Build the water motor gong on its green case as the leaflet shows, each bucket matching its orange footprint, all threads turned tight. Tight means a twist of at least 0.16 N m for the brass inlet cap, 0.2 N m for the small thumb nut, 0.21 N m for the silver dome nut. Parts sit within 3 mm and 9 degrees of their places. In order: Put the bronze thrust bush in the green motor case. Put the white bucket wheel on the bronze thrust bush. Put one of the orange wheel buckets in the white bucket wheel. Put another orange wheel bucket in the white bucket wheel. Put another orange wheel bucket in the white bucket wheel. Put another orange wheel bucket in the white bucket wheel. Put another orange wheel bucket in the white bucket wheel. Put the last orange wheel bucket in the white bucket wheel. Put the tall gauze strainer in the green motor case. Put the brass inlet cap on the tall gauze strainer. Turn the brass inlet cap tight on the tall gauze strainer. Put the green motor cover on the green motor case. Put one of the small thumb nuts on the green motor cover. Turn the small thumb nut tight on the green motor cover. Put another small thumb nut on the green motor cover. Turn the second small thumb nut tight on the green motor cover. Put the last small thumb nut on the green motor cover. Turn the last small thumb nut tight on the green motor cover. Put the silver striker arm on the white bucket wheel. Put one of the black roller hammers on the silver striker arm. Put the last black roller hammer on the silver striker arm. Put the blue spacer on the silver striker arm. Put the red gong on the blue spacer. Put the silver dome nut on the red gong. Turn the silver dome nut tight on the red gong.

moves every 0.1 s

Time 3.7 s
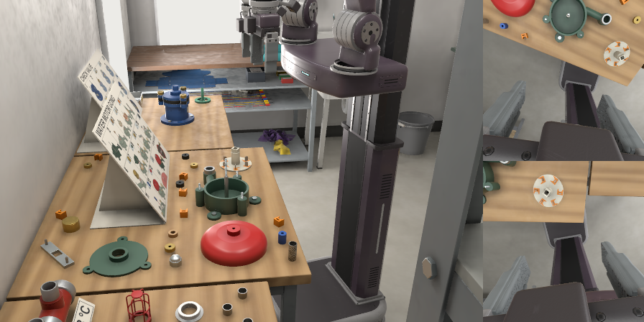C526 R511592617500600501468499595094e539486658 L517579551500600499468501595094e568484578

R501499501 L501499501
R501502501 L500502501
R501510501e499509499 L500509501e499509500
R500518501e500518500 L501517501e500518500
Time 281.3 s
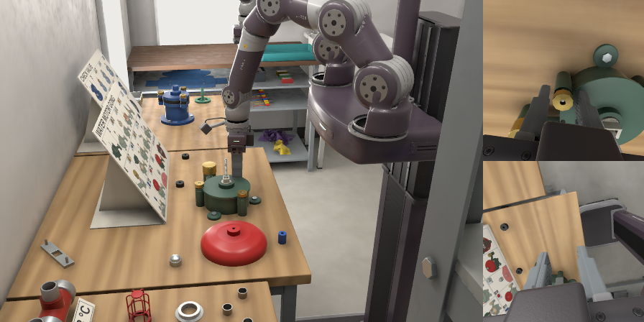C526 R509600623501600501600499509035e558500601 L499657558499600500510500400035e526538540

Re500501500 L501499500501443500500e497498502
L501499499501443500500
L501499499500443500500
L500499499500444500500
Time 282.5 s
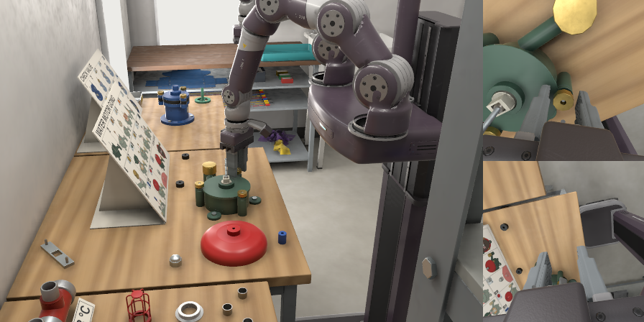C526 R509600623501600501600499509035e558500601 L499657558499600500548501588035e526538540

L501499499500444500500
L502499499501444500500
L501499499501444500500
L501499499500443500500
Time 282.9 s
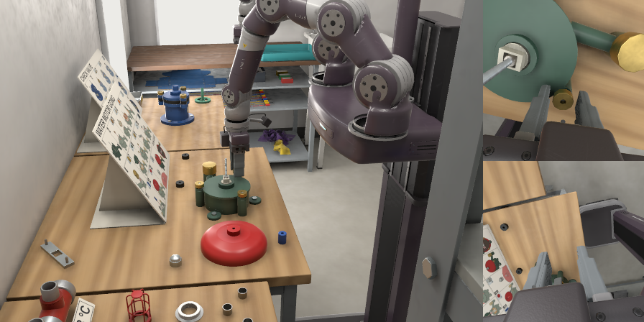C526 R509600623501600501600499509035e558500601 L499657558499600500467500594035e526538540

L501499499500443500500
L501499499501444501500
L501499499501444501500
L501499499500444500500
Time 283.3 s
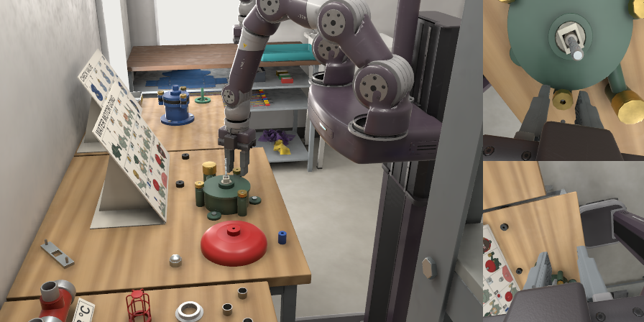C526 R509600623501600501600499509035e558500601 L499657558499600500407499537035e526538540

L501499499500444500500
L501499500501447500500
L501499500501466500500
hold
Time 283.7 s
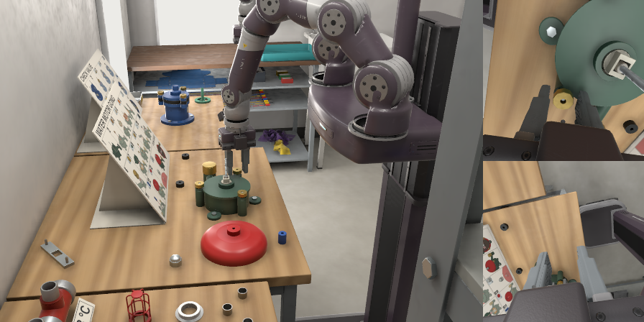C526 R509600623501600501600499509035e558500601 L499657559499600500405499468035e526538540

hold
L501500499500500501500
hold
L501499499
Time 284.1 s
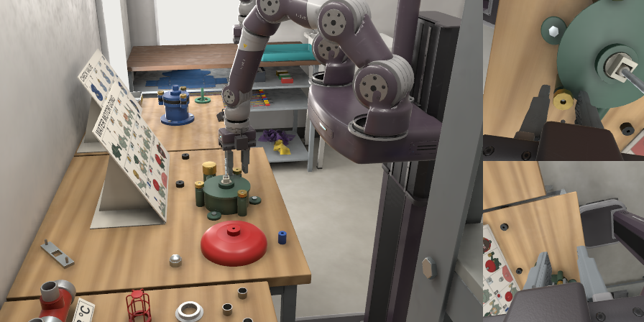C526 R509600623501600501600499509035e558500601 L499657558499600500406499467035e526538540

hold
hold
L501499498
hold
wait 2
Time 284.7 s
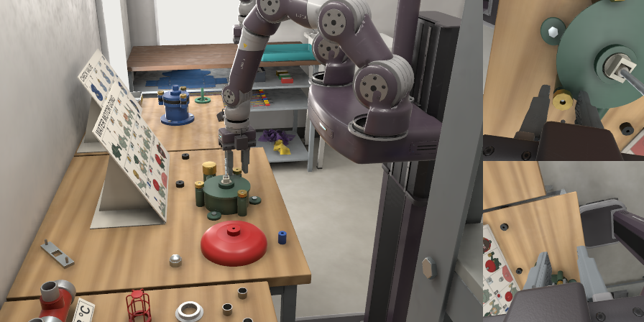C526 R509600623501600501600499509035e558500601 L499657558499600500406499467035e526538540

L501499499500500500465
hold
hold
hold
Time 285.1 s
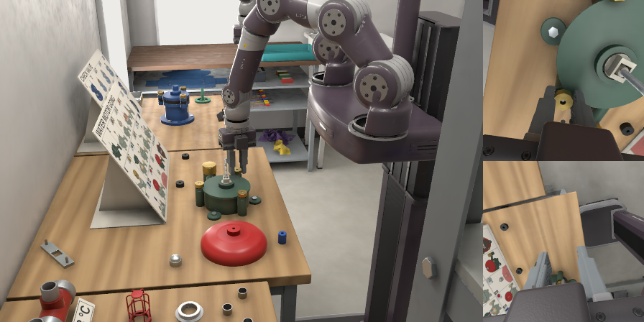C526 R509600623501600501600499509035e558500601 L499657558499600500406499467023e526538540

L500499499500505500500
L500499499500513500500
L500499499500527500500
L500499499500545500500
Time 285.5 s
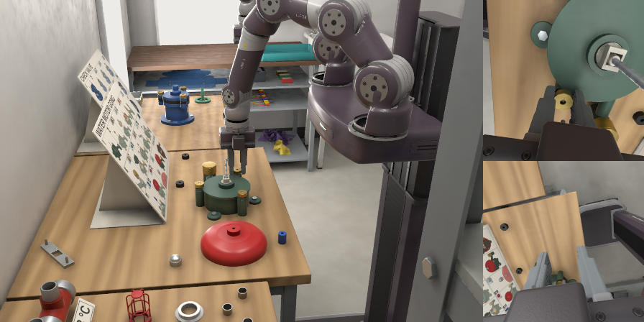C526 R509600623501600501600499509035e558500601 L499657558499600500400499496023e526538540

L501499499499556500500
L501499499499559500500
L501499499499560500500
L501499499499560500500
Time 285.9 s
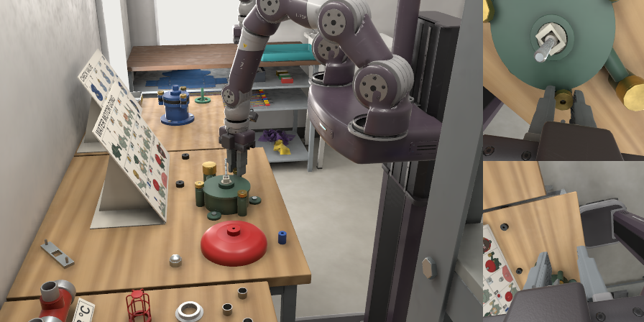C526 R509600623501600501600499509035e558500601 L499657558499600500433499574023e526538540

L501499499499560500500
L501500499499560500500
L501500499499559500500
L501500498499559500500
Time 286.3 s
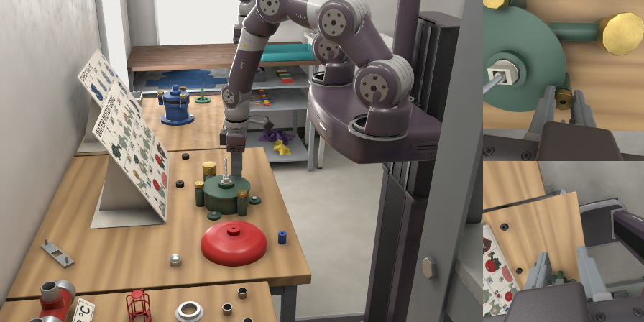C526 R509600623501600501600499509035e558500601 L499657558499600501515500599023e526538540

L501500498499560500500
L501500498499560500500
L501500498499560501500
L501500498499560501500
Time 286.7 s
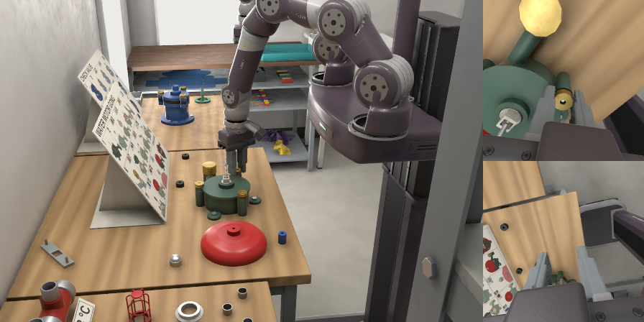C526 R509600623501600501600499509035e559500601 L499657559499600501587500550023e526538540

L501500498499560501500
L501500498499560501500
L501500497499560501500
L500500497499560501500
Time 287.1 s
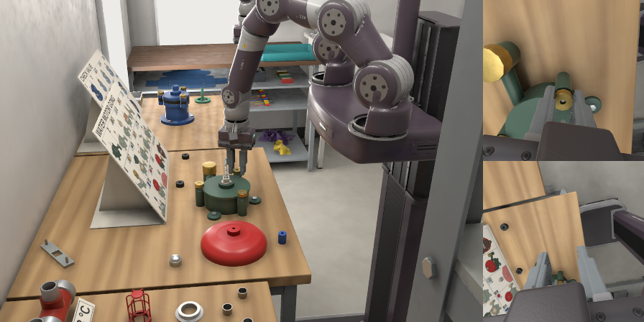C526 R509600623501600501600499509035e559500601 L499657559500600500593500464023e526538540

L500500497499560501500
L500500498500560501500
R501499498 L500500498500561501500
L500500498500560501500
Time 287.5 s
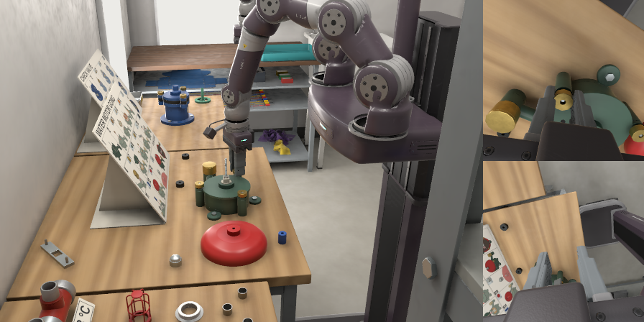C526 R509600623501600501600499509035e559500600 L499657558500600500531500405023e526538540

L500500498500560501500
L500500498500560501500
L500500498500547501500
L500500498500524501500
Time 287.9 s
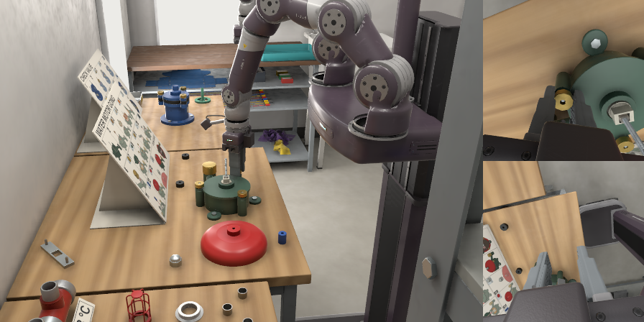C526 R509600623501600501600499509035e559500600 L499657558499600500458500409023e526538540

hold
hold
L500500499500499501512
hold
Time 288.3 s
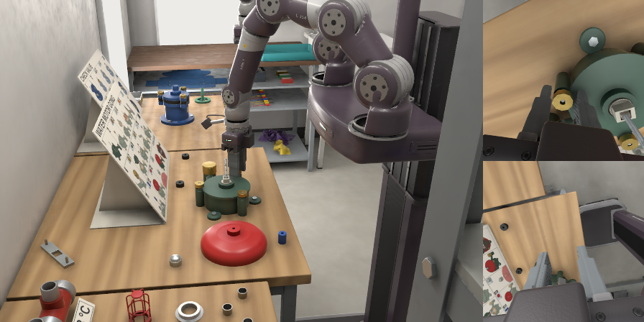C526 R509600623501600501600499509035e559500600 L499657558499600500457499410035e526538540

hold
L500499499
L501499499500496500500
L501499499500477500500
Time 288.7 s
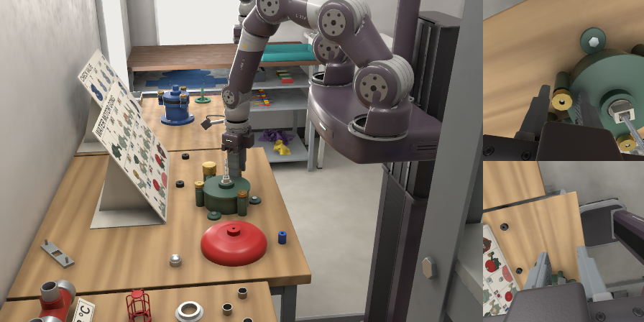C526 R509600623501600501600499509035e559500601 L499657558499600500463499407035e526538540

L501499499500456500500
L501499499501445501500
L501499499501443501500
L501499499500443500500
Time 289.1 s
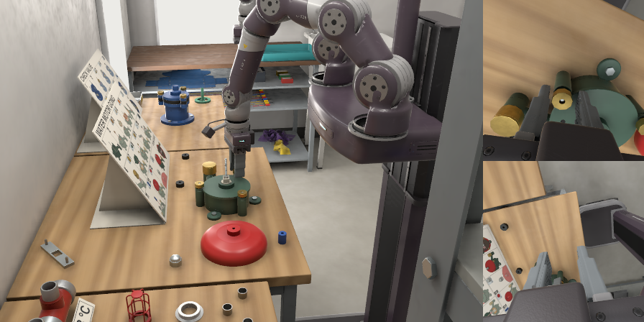C526 R509600623501600501600499509035e559500601 L499657558499600500541501409035e526538540

L501499499500443500500
L501499499500443500500
L501499499500443500500
L501500499501444500500
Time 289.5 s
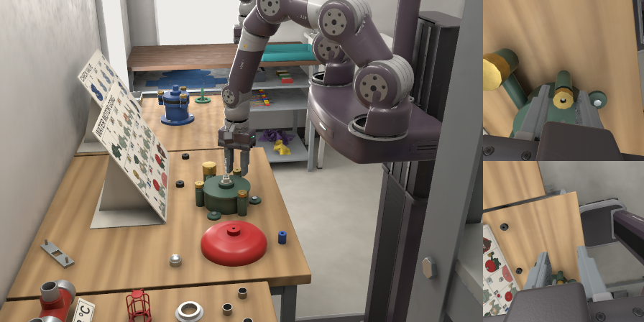C526 R509600623501600501600499509035e559500601 L499657558499600500595501470035e526538540

L501500499501444500500
L501499499500443500500
L501499499500443500500
L501499500500443500500
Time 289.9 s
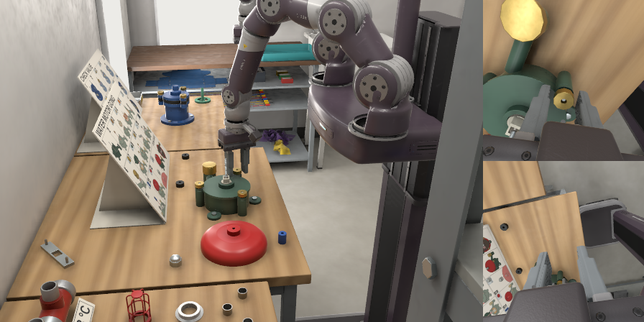C526 R509600623501600501600499509035e559500601 L499657558499600500586501552035e526538540

L501499499501443500500
L501499499501444500500
L501499499500443500500
L501499499500444500500
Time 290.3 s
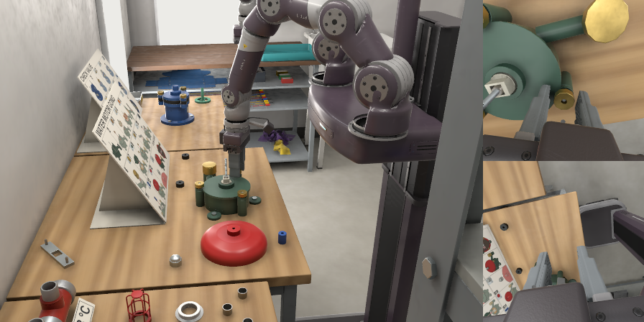C526 R509600623501600501600499509035e559500601 L499657558499600500518500598035e526538540

L501500499500444501500
L501500499500443501500
L501499500501443500500
L501499500501444500500
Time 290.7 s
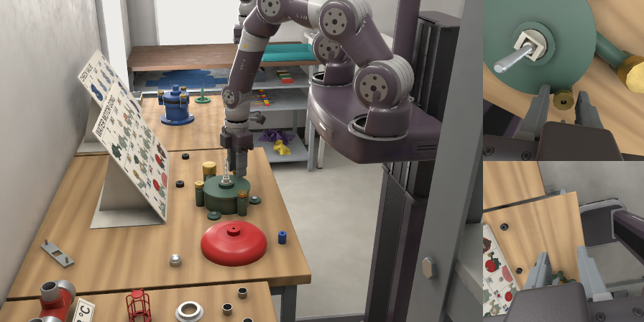C526 R509600623501600501600499509035e559500601 L499657558499600500439500579035e526539540

L500499499501443500500
L501499499500443500500
L501499499500443500500
L501499499500443501500
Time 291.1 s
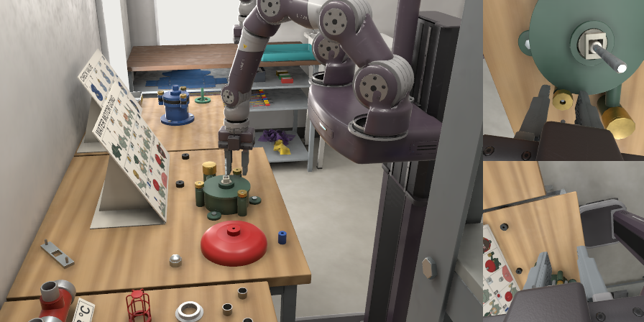C526 R509600623501600501600499509035e559500601 L499657558499600500400499507035e526539540

Re500501500 L501499499500447501500e498498502
L501500499500467500500
L501500499501488500500
hold
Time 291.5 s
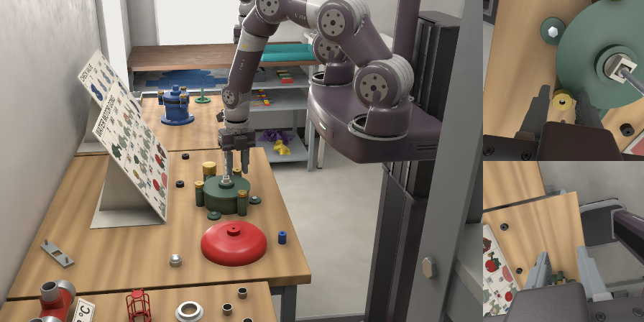C526 R509600623501600501600499509035e559500600 L499657558499600500406499466035e525538540

hold
L501499499500500500465
hold
hold
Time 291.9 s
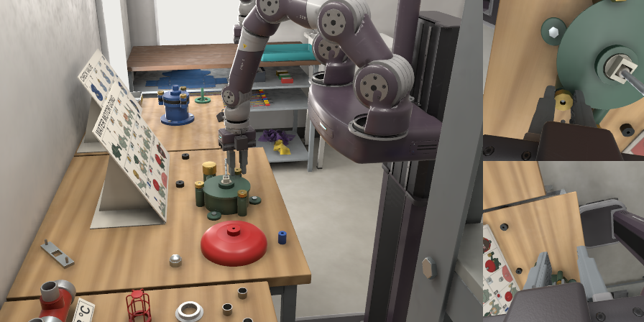C526 R509600623501600501600499509035e559500600 L499657558499600500406499466023e526538540

hold
L500499499500502500500
L500499499500509500500
L500499499500519501500
L500499499500537500500
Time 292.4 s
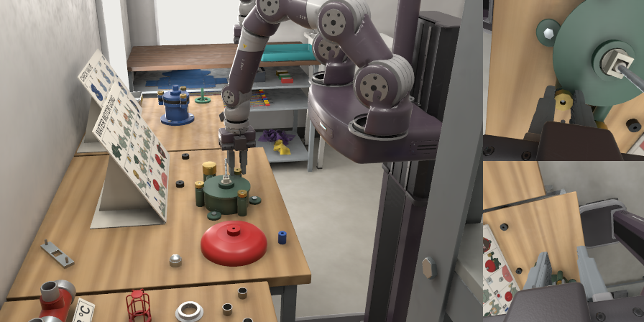C526 R509600623501600501600499509035e559500600 L499657558499600500402499480023e526538540

L500499499500552500500
L501499499500559501500
L501499499499559500500
L501499499499560500500
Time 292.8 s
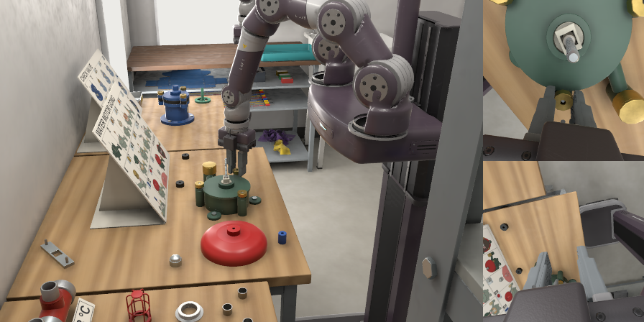C526 R509600623501600501600499509035e559500600 L499657558499600500419499558023e526538540

L501499499500560500500
L501499499500559500500
L501499499500560500500
L501499498499560500500
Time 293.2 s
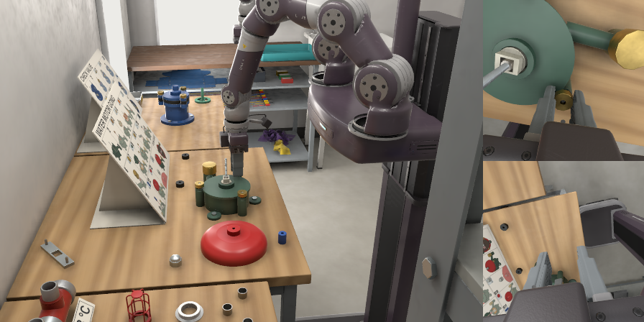C526 R509600623501600501600499509035e559500600 L499657558499600500493500600023e526538540

L501499498499560500500
L501499498499560500500
L501499498499559500500
L501499498499560501500
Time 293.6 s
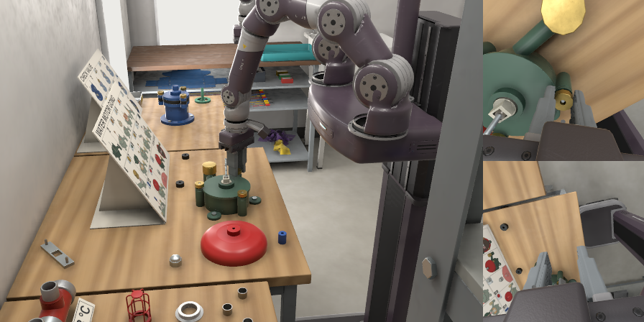C526 R509600623501600501600499509035e559500600 L499657559499600500573500568023e526538540

L501499498499560501500
L501499498499560501500
L501499498499560501500
L501499497499561501500
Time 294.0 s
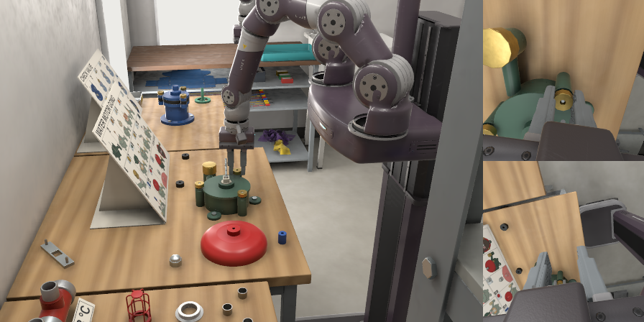C526 R509600623501600501600499509035e559500600 L499657559499600500599501486023e526538540

L500499497499561501500
L500499498499559501500
L500499498500560501500
L500499498500560501500
